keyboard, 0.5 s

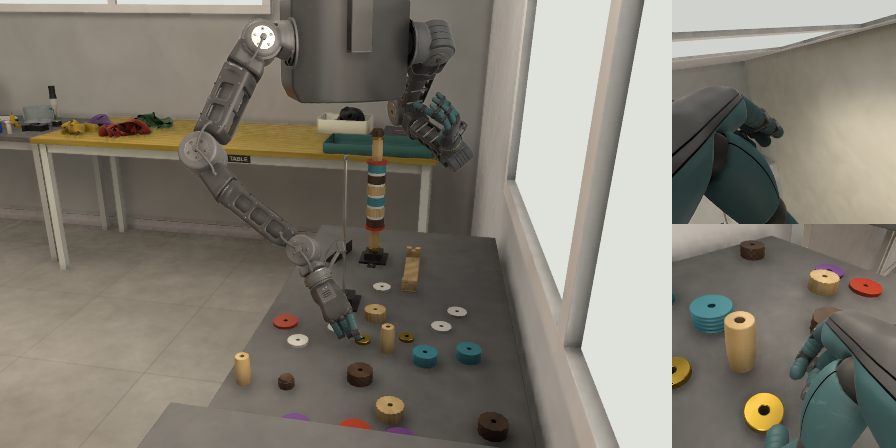R 52 672 1122, 45 89 10, 21 0 -98, 28, tips 16 17 107, 16 76 107, 6 43 74, -10 40 66. L 239 203 1486, -78 -63 -6, -31 29 90, 96, tips 15 12 123, 21 -106 124, 4 -106 125, -13 -107 122. Base. Camera 695, 0 34 94, 100 -1 0

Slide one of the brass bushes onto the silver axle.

R> d9 f8 w3
